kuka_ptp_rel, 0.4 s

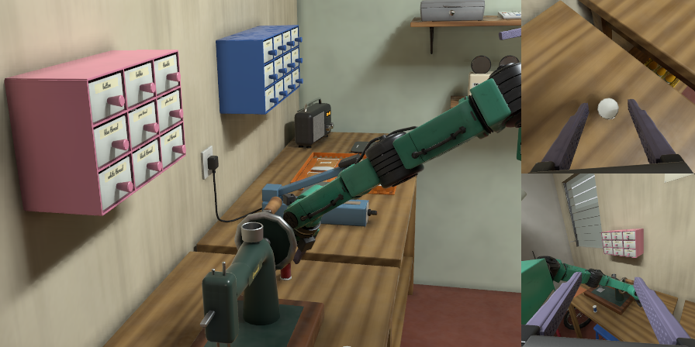R joints 22 42 12 121 -54 79 -24, 323 -96 593, 7 100 -7, 97 -8 -21, 80. L joints 50 36 -79 26 -80 24 -18, 609 356 44, 54 4 -84, 7 -100 0, 60. Torso joints 882. Camera -723 1152 752, 84 -46 -29, -49 -87 -4

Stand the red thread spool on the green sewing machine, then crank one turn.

L: PTP_REL {A1 -0.04, A2 -0.25, A3 0.06, A4 -0.30, A5 0.16, A6 -0.33, A7 -0.32}
L: GRIP(20.0)
